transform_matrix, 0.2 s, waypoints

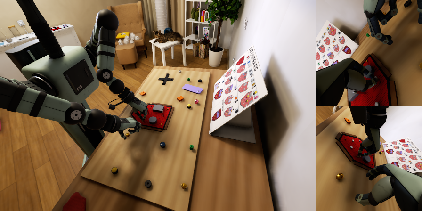R 439 -143 78, 0 0 -100, 53 85 0, 48, tips 13 9 104, 20 70 105, 6 70 105, -8 34 55. L 435 -19 49, 0 0 -100, -100 -3 0, 0, tips 13 -34 104, 14 -46 105, 6 -38 53, -8 -36 48. Base. Camera 743 -467 590, -32 68 -66, 94 33 -11
right matrix: -0.848 0.530 0.002 0.439 0.530 0.848 -0.001 -0.143 -0.002 0.001 -1.000 0.078; gripper: 0.048; thumb: 0.013 0.009 0.104; index: 0.020 0.070 0.105; middle: 0.006 0.070 0.105; ring: -0.008 0.034 0.055
left matrix: 0.034 -0.999 0.003 0.435 -0.999 -0.034 0.004 -0.019 -0.004 -0.003 -1.000 0.049; gripper: 0.000; thumb: 0.013 -0.034 0.104; index: 0.014 -0.046 0.105; middle: 0.006 -0.038 0.053; ring: -0.008 -0.036 0.048
base: 0.000 0.000 0.000

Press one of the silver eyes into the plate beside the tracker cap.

right matrix: -0.845 0.534 0.001 0.439 0.534 0.845 0.001 -0.143 0.000 0.001 -1.000 0.078; thumb: 0.012 0.008 0.104; index: 0.019 0.070 0.105; middle: 0.006 0.069 0.105
left matrix: 0.078 -0.997 0.026 0.434 -0.997 -0.077 0.004 -0.016 -0.002 -0.026 -1.000 0.048; thumb: 0.013 -0.040 0.102; index: 0.014 -0.041 0.103; middle: 0.005 -0.038 0.053; ring: -0.008 -0.035 0.049
